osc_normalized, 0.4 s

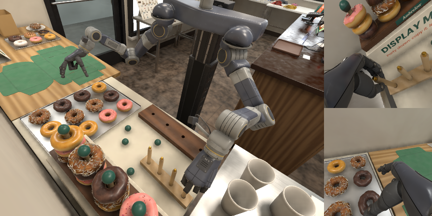R 539 -407 152, 31 39 -87, 79 -62 0, 96, tips 15 -12 123, 23 106 124, 6 106 125, -10 40 66, -21 39 59. L 594 368 140, 0 0 -100, -100 0 0, 10, tips 15 -32 124, 24 -56 126, 6 -57 125, -10 -41 64, -21 -39 58. Base. Camera 868 415 689, -60 -42 -68, -64 76 9

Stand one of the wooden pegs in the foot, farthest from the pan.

[-0.007, 0.001, 0.002, 0.000, 0.000, 0.000, -1.00, 0.000, 0.000, 0.000, 0.000, 0.000, 0.000, 0.000, 0.000, 0.000, 0.000, 0.000, 0.000, 0.000, 0.000, 0.000, -0.329, -0.080, 0.222, 0.000, 0.000, 0.000, 0.88, 0.000, 0.000, 0.000, 0.000, 0.000, 0.000, 0.000, 0.000, 0.000, 0.000, 0.000, 0.000, 0.000, 0.000, 0.000, 0.000, 0.000, 0.000]
